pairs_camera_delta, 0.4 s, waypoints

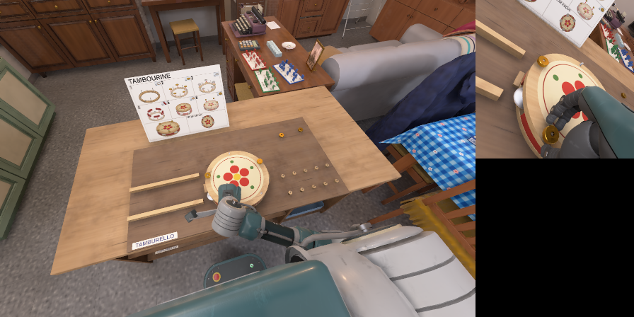R -43 164 661, 2 54 84, -8 -84 54, 27, tips 14 26 124, 24 69 125, 6 68 125, -10 44 55, -22 42 51. Base. Camera 723, 0 -54 -84

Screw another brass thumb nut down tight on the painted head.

position x=+0 y=-2 z=+0 rotation rx=-0.7 ry=-30.2 rz=-46.6 grip=+2 thumb thumb_x=+1 thumb_y=-1 thumb_z=+0 index index_x=+0 index_y=+1 index_z=+0 middle middle_x=+1 middle_y=+1 middle_z=+0 ring ring_x=+0 ring_y=-3 ring_z=+8 little little_x=+1 little_y=-2 little_z=+7 | base forward=+0 left=+0 turn_left=+0.0
